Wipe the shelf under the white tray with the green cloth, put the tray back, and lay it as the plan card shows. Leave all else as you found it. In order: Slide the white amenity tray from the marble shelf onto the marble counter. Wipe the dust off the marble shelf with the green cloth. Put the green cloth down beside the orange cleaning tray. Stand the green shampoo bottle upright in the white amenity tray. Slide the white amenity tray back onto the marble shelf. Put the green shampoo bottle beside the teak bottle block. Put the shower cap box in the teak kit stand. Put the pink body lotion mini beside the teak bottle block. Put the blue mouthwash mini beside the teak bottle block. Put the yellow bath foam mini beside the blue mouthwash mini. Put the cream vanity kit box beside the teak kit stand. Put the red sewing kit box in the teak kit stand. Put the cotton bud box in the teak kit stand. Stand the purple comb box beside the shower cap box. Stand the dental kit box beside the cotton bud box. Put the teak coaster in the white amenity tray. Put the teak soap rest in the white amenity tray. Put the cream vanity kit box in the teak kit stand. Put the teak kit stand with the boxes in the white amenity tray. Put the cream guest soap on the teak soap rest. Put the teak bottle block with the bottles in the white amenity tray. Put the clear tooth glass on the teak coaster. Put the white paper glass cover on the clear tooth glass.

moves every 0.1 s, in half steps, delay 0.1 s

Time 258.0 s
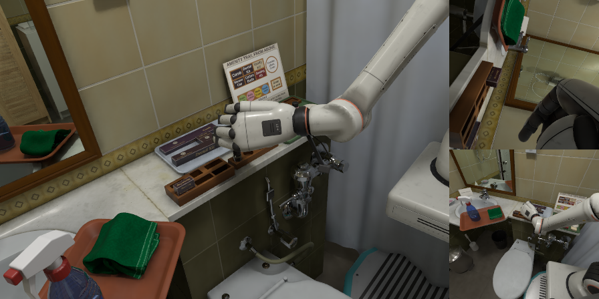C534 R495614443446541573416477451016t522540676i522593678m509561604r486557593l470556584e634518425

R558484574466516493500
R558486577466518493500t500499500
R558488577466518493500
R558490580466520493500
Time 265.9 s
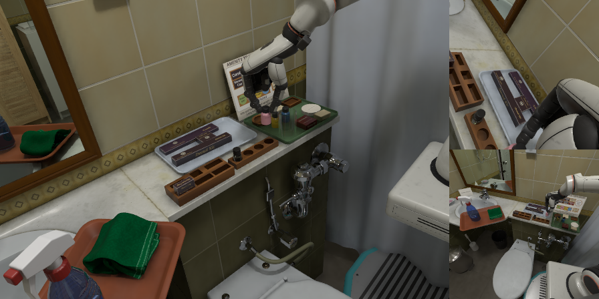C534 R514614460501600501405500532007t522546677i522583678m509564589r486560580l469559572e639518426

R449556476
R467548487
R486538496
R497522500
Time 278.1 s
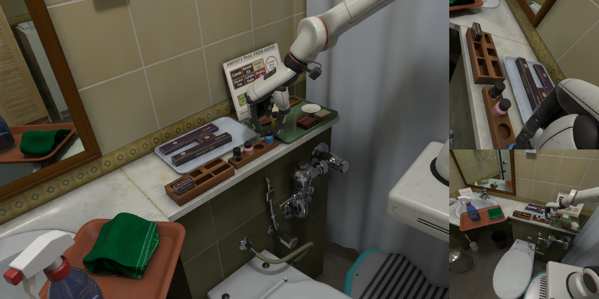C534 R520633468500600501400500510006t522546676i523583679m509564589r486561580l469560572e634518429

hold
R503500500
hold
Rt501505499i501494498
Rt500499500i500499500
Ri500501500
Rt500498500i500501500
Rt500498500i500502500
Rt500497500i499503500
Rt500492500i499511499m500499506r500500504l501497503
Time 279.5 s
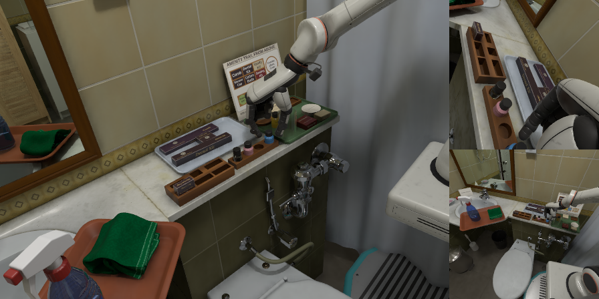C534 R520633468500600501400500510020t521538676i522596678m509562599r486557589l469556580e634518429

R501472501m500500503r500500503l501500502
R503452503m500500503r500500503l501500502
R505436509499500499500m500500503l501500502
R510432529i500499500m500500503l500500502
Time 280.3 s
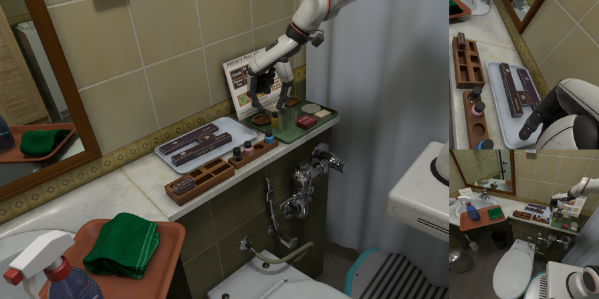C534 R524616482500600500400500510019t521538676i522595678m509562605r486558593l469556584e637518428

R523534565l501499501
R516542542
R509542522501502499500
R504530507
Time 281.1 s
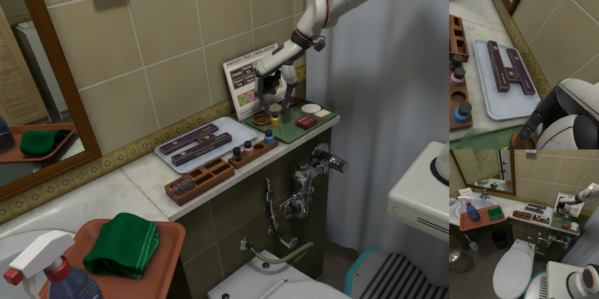C534 R528626495500600500401500511019t521538676i522595678m509562605r486558593l470555585e632519433

R501508499500498500500
R503522497501496501500
R503530497
R501528499
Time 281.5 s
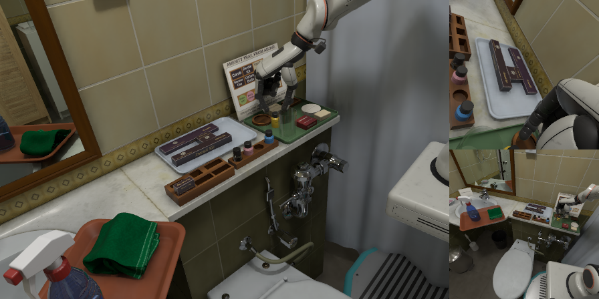C534 R528630494500600500400500509019t521538676i522595678m509562605r486558593l470555585e630519434

R500518500
R501508499500500500500
hold
hold
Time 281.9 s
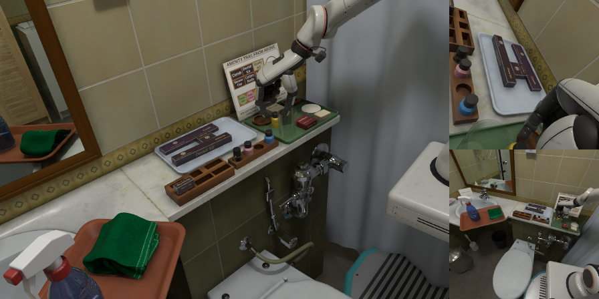C534 R528633494500600500400500509019t521538676i522595678m509562605r486558593l470555585e629519435

hold
Rt500504500i500494500
hold
Rt500504500i500494500
Rt500503500i501494500
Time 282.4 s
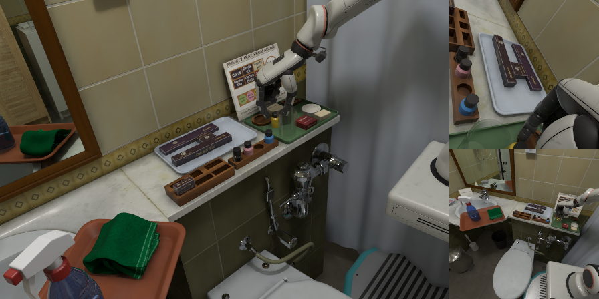C534 R528633494500600500400500509013t522542676i522590678m509562605r486558593l470555585e629519435

Rt500503500i501494500
Rt500503500i501494499
Rt499504500i500494500
Rt500502499i500496499l500500499
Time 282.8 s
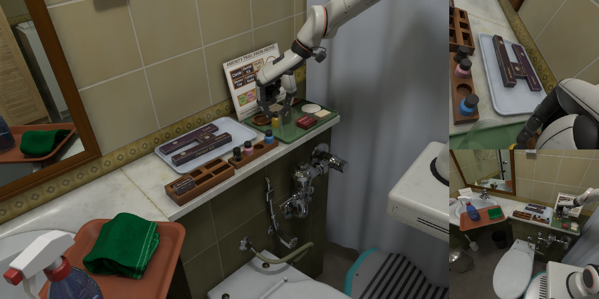C534 R528632494500600500400500509007t521545677i523584679m509562605r486558593l470555585e629519435

Rt501506498i501493497m500500497r500500498l500501497
R503500500t501510497i502489496m500499495r500500496l501500496
Rt501511497r500500496l501501496
Rm500500495r500500496l501501496
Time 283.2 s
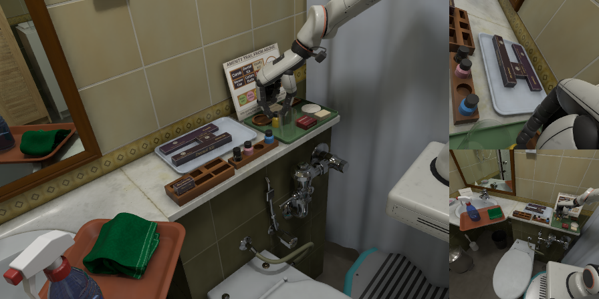C534 R528633494500600500400500509006t522545676i523582678m509561601r486557590l470556581e629519435

Rm500500495r500500496l501501496
Rm500500496r500501496
Rm500500496r500501496l500501497
R500488500m500500496r499501496l500501497
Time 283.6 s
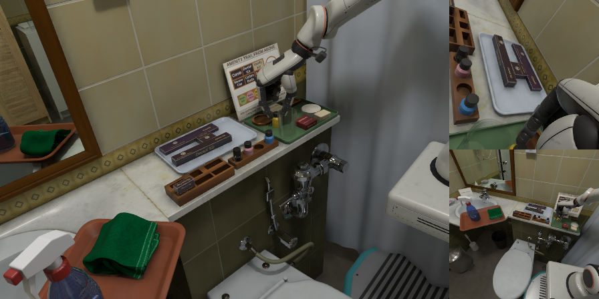C534 R528633494500600500400500509006t522545676i523583678m509562596r486558585l470557577e629519435

R500472500
R496454501m500501496r499501497l500501497
R487442506
R471438494500502500500
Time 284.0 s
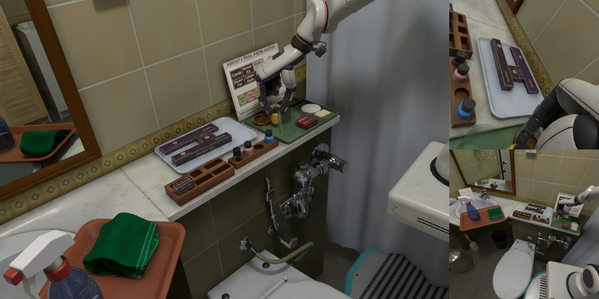C534 R527626494500600501400499509006t522545676i523583678m509563591r486559581l469558573e631519433

R456442467500504500500m500501498r500502498l500501499
R449448443500504500500
R447458429500504500500
R450470421
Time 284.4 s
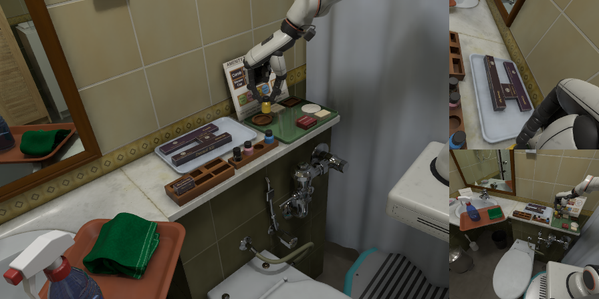C534 R518614486500600501401500512007t522546676i523583678m510564589r486560579l469560572e632519431

R456482416500502500500
R468504416499504501500
R483532421499504501500
R502550439
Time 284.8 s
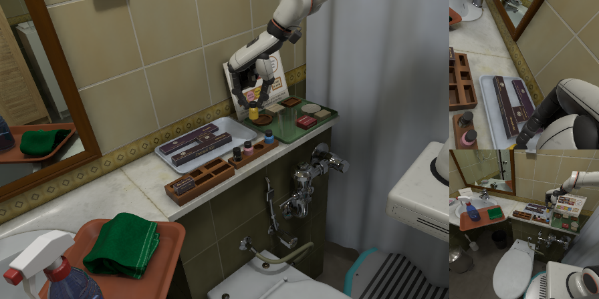C534 R509613468501600501401501515007t522546676i523583678m510564589r486560579l469560572e633518428

R519556467500502503500
R525554489
R517544495
R507530499
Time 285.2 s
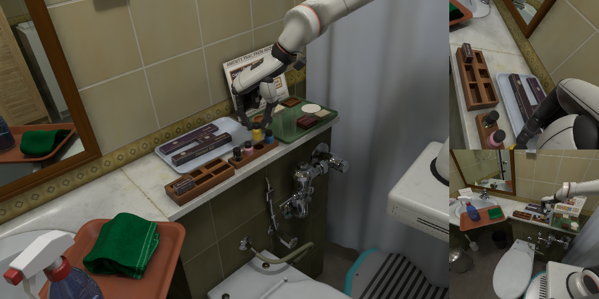C534 R512626461500600501401500516007t522546676i523583678m510564589r486560579l469560572e634518428

hold
hold
hold
hold
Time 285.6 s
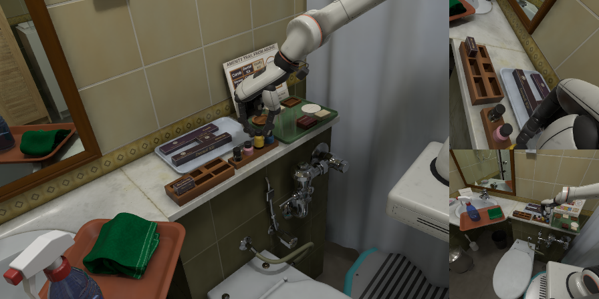C534 R512627461500600501401499516007t522546676i523583678m510564589r486560579l469560572e633518428

hold
R501500501499500499500
R500500503497500497500
R499500501499500496500
R499500501
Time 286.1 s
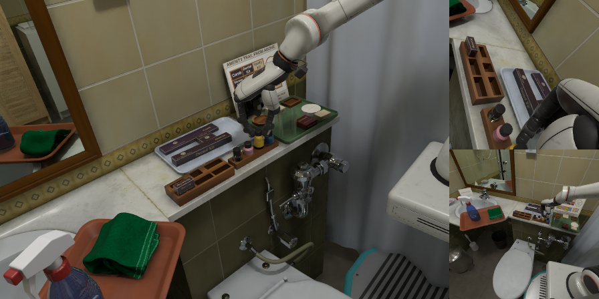C534 R512628461502600500401502516007t522546676i523583678m510564589r486560579l469560572e632519429

R500500500500500497500
R500504500
R500506500
R501508501
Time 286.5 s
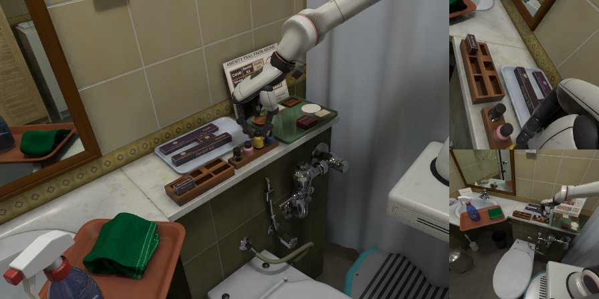C534 R511629461503600500401503516007t522546676i523583678m510564589r486560579l469560572e630519429

R503510500
R503510500
R503508500
R501508501t502510498r500501500
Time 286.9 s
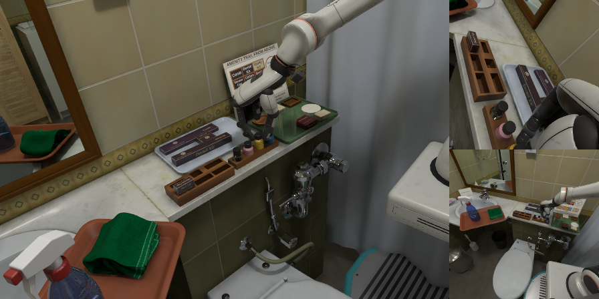C534 R512631461503600500401503516007t522546676i523583678m510564589r486560579l469560572e630519429

R501510501
R503508500
R503504500
hold
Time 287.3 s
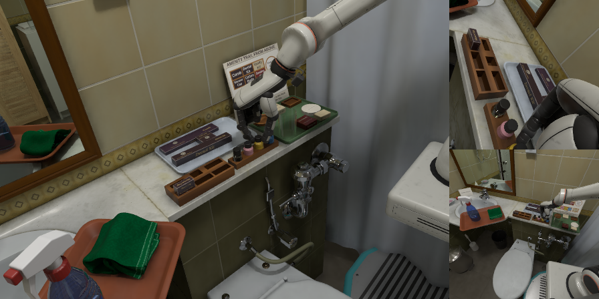C534 R512633462503600500401503516007t522546676i523583678m510564589r486561579l469560572e629519430

hold
Rt501505499i501495499
Rt499500500i500499500
Rt500499500i500501500
Rt500498500i500501500
Rt500498500i499502500
Rt500497500i499503500
Rt500496500i499508499m500499506r500498505l501498504
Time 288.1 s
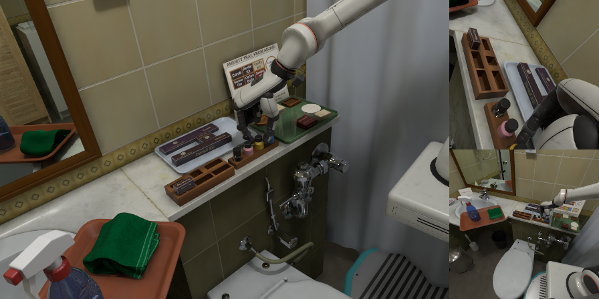C534 R512633462503600500401503516012t522542676i522586678m510564589r486561580l469559572e629519430

Rt500497500l500498504
Rt499500500m499499511r500497509l501497508
Rt500501500m499500506r500499506l500499505
R501490499m499501505r500500505l500500504
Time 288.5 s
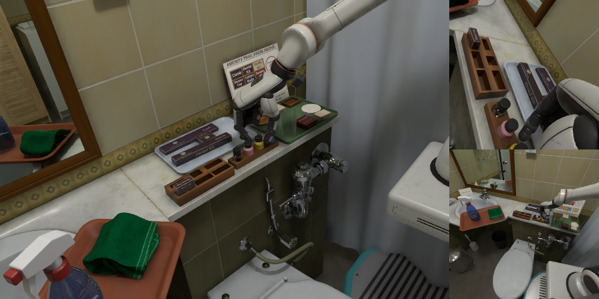C534 R512633461503600500401503516016t521541676i522593678m509562600r486558589l469556580e629519430

R501478499i499499500m500500503r500500503l501500502
R501466501m500500503r500500503l501500502
R501458501m500500503r500500503l501500502
R501464501m500500503r500499502l500500502
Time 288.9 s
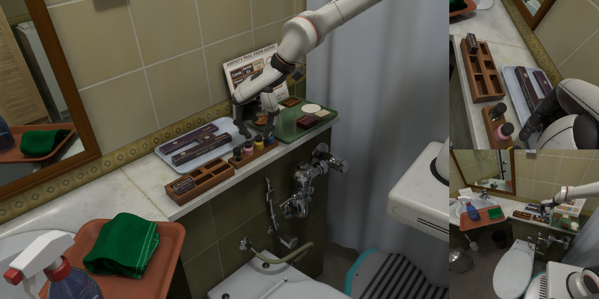C534 R511626462503600500401503516016t521541676i521593678m509562603r486558593l470556583e631519429

R503480500l500499502
Rm500500502
hold
hold
R498486507500496500500t500493500i500506500l501500500
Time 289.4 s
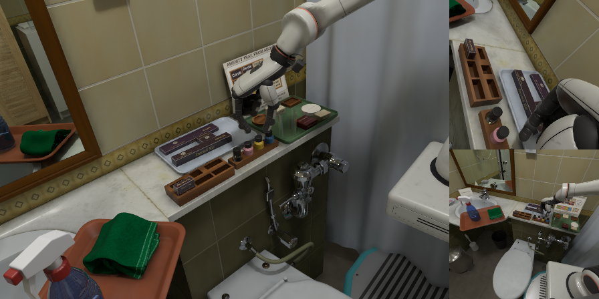C534 R512625461503600500401503516016t521541676i521593678m509562605r486557594l469555584e632518428

R498476518499490501500
R502474538499482501500
R511482557499474501500i500502500
R520488573499470501500
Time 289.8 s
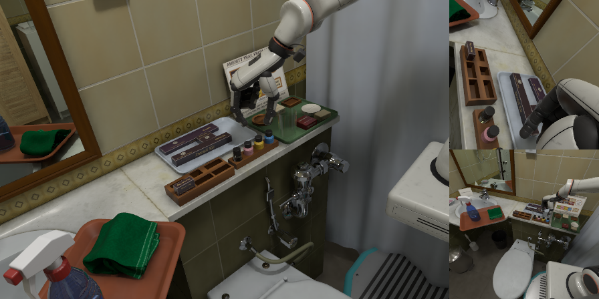C534 R512620469502600500400502503025t521534676i522599678m509562606r486557594l470555584e630519430

R530494584499468501500
R533498591499466501500
R538504593500466500500
R539508594500466500500
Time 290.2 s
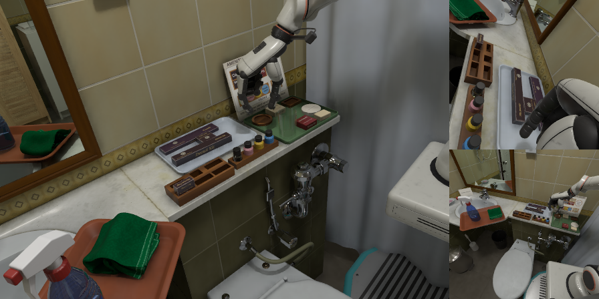C534 R519620491501600500403501474026t521534676i522599678m509562606r486557594l470555584e624521439

R540514593500464500500
R543520590500464500500
R545526583499468499500
R543534572499470499500
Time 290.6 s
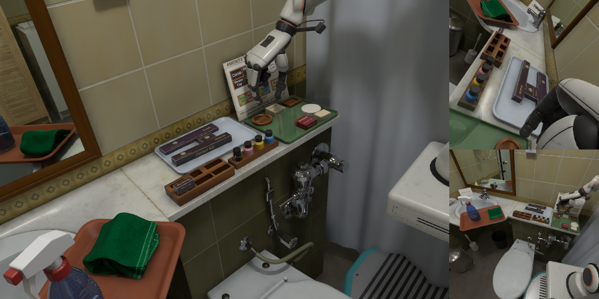C534 R528624510499600500413499450026t521534676i522599678m509562606r486557594l470555584e617526454

R537540553500476500500
R525542528501484499500
R515536511500492497500
R507520502
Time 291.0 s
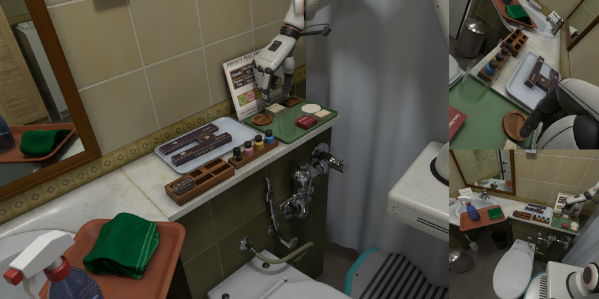C534 R532633516499600499419499441026t521534676i522599678m509562606r486557594l470555584e613531462

R504506499501500499500
hold
hold
R499508499
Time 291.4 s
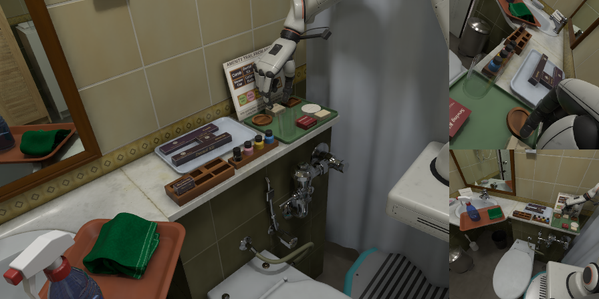C534 R532633516500600500419500441026t521534676i522599678m509562606r486557594l470555584e613531462

R499520499
R499520499499498501500
R502512496
R512506484501500501500
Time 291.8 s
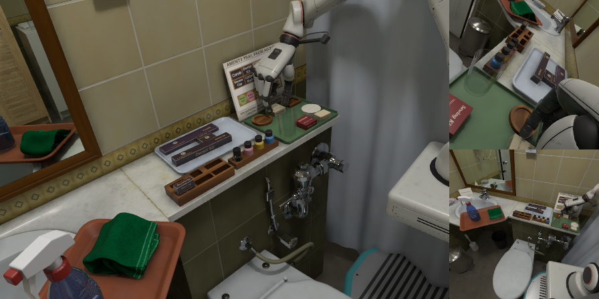C534 R532637515499600499420499441026t521534676i522599678m509562606r486557594l470555584e612532464

R521502473
R526500466
R526500466
R525498464
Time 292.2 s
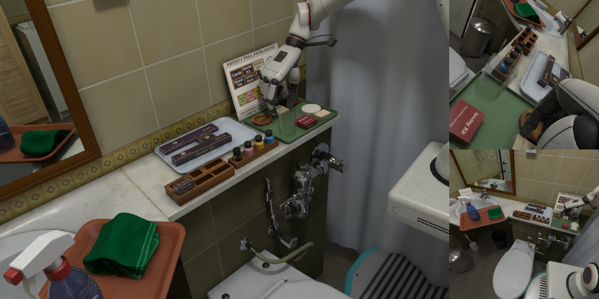C534 R536637509499600500419499441027t521533677i522600678m509562606r486557594l470555584e616528458

R524498467i499499500
R526498466
R523500469
R514500479i500498500
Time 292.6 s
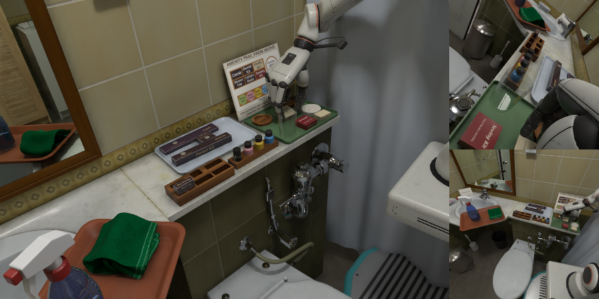C534 R542637502499600500419499441028t521532677i521601678m509562606r486557594l470555584e620525453

Rt500502500
Ri500497500
R503498500
hold
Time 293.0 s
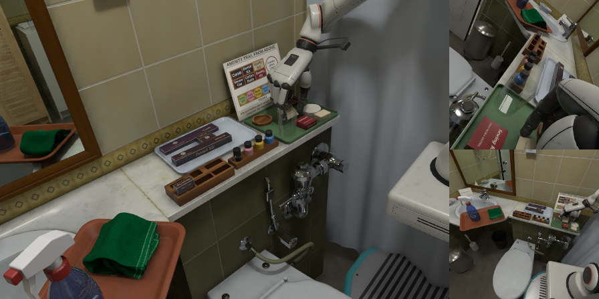C534 R542637501499600500419499441028t521533677i521601678m509562605r486557594l470555584e621524452

Rt501503500
Rt501500500i501499500
Rt501494500i501505500
Rt500493499i500506499
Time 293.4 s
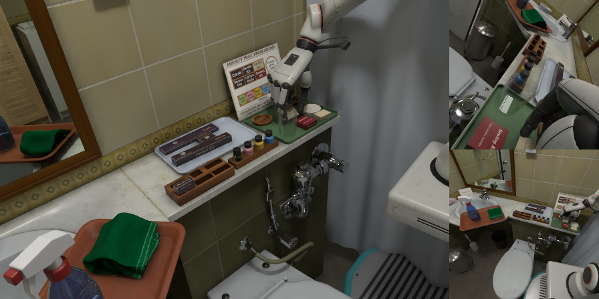C534 R542637501499600500419499441032t522529677i522603678m509562606r486557594l470555584e621524452

Ri500506499
Ri500503500
Ri500501500
hold
Rt500500501
R501496499
R501482499500502500500
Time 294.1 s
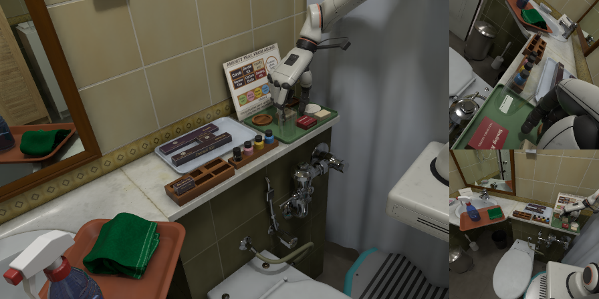C534 R542637501499600500419499441038t522526677i522607678m509562606r486557594l470555584e621524452

R500468500501506499500
R501466501502516496500
R500472503500524494500
R500478506500530494500
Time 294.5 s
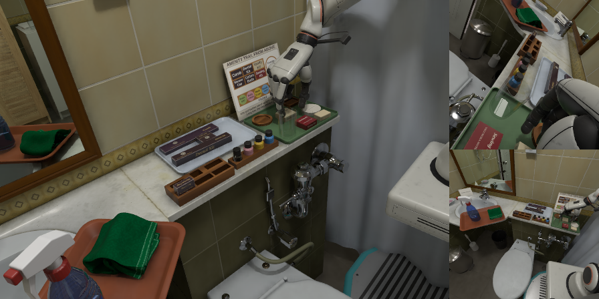C534 R542631502502600500413502450038t522526677i522607678m509562606r486557594l470555584e624523448

R500480506499534493500
R501484507497536494500
R501486507497536497500
R501488507497536497500
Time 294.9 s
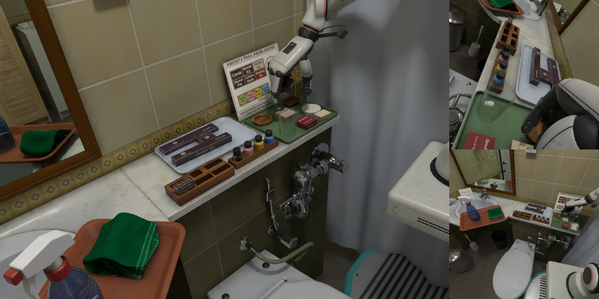C534 R542628503506600497404505472038t522526677i522607678m509562606r486557594l470555584e627521443

R501490507497536497500
R502492509496536498500
R502492509494534500500
R502492509494534500500
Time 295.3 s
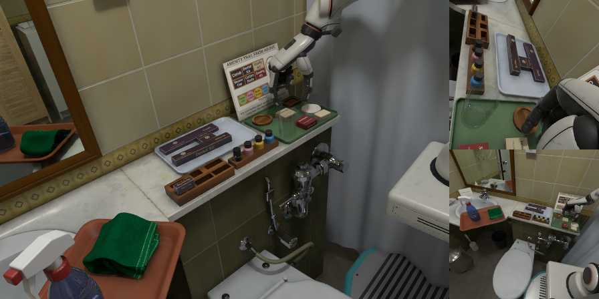C534 R542626505506599491400507502038t522526677i522607678m509562606r486557594l470555584e629520440

R502494509494536500500
R504496507496536501500
R504496507494536503500
R504496507494534503500
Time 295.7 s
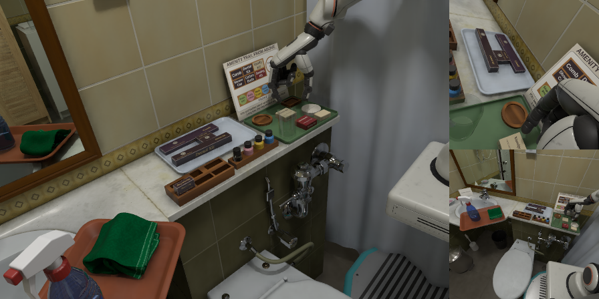C534 R542625506502599484405507529038t522526677i522607678m509562606r486557594l470555584e632519437

R504498507494534503500
R504500507493534504500
R504500507493534504500
R504502507493534504500
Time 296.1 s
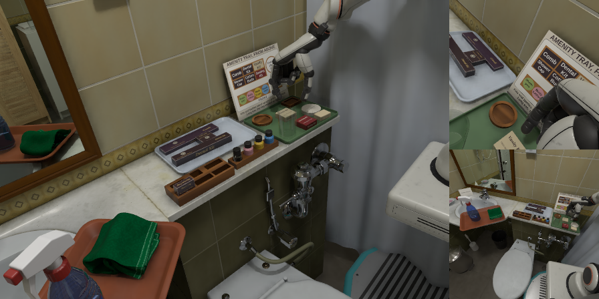C534 R542625508495597478415507553038t522526677i522607678m509562606r486557594l470555584e634519434

R505504506493536504500
R505506506493534507500
R505510506493532507500
R505514506493530504500
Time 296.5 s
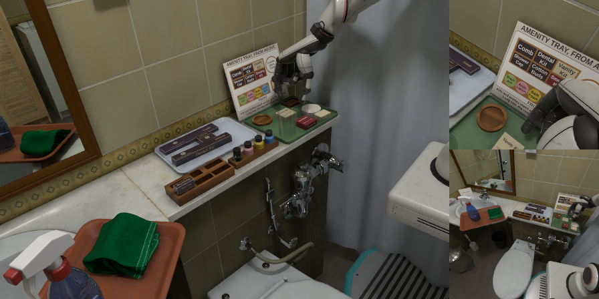C534 R543627509484595474432508572038t522526677i522607678m509562606r486557594l470555584e635518432

R504516504493524504500
R503520503494516503500
R503524500497510500500
R501516499
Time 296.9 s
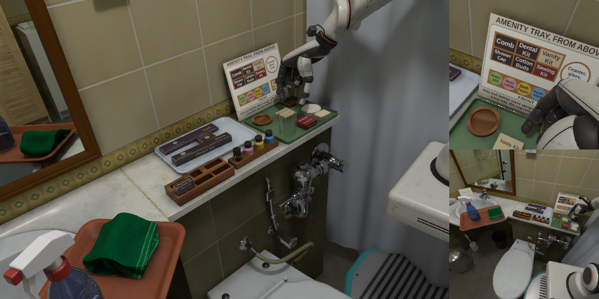C534 R543631510478593472442511580038t522526677i522607678m509562606r486557594l470555584e635519433

hold
R500498500500500500500
hold
R500500500
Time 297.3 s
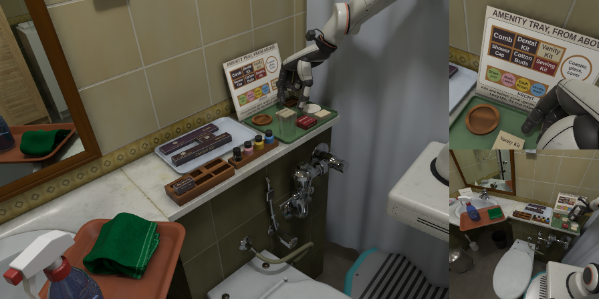C534 R543632510478593472443511581038t522526677i522607678m509562606r486557594l470555584e634519433

R499512499500504500500
R496524498500508500500
R497530500
R500528500
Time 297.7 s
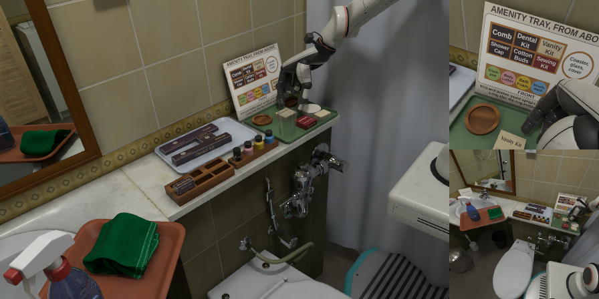C534 R542636510478593472445512583038t522526677i522607678m509562606r486557594l470555584e633519435

R501516499
hold
R501500499
hold
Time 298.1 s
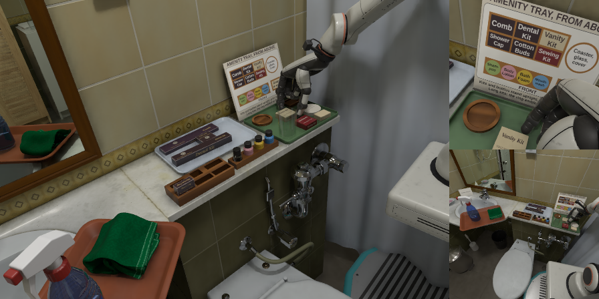C534 R542638510477593473445511583037t522526677i521606678m509562606r486557594l470555584e632519435

Ri499500501
hold
Rt500506499i500496500
Rt500506500i500494500
Rt500505500i500494500
Rt500504500i500494500
Rt500504500i500493500
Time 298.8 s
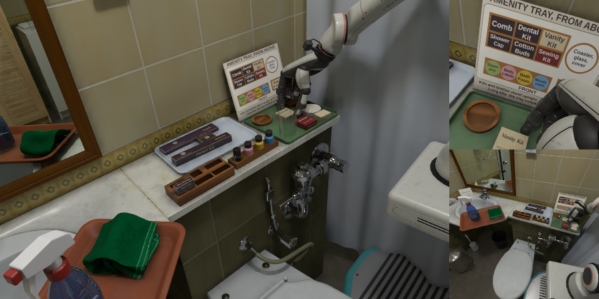C534 R542638510477593473445511583029t522532677i522602679m509562605r486557594l470555584e632519435

Rt500504500i500493500
Rt499500500i500497499
Rt500504499i500493498m500500499r500500499l500500499
Rt501508498i501490497m500499495r500500496l500500496
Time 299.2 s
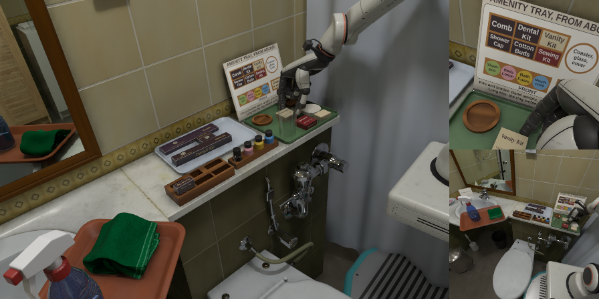C534 R542638510477593473445511583027t521533677i522600678m509562605r486557594l470555584e632519435

Rt501512498i501488498l501500496
Ri501489498m500500495r500500496l501501496
Rm500500495r500500496l501501496
Rr500500496
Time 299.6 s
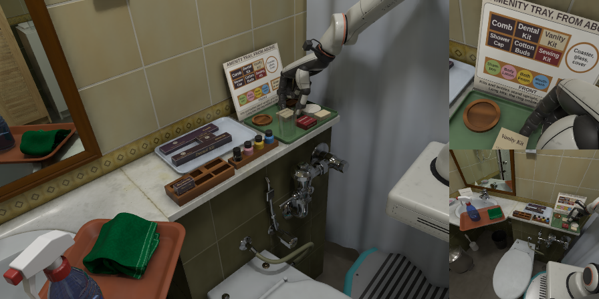C534 R542639510478593472445511583025t522534677i521598678m509562599r486557589l470556579e632519436

Rm500500496r500501496l500501497
Rm500500496r500501496l500501497
hold
Rm500501496r499501497l500501497
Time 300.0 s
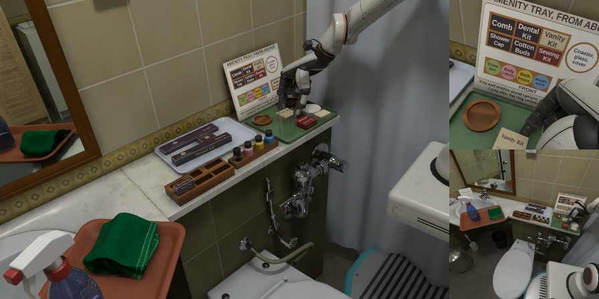C534 R542639510478593472445511583025t522534677i521598678m509561594r487558583l470558575e632519436

hold
Rm500501497r499502498l500501498
Rm500502498l500501499
hold
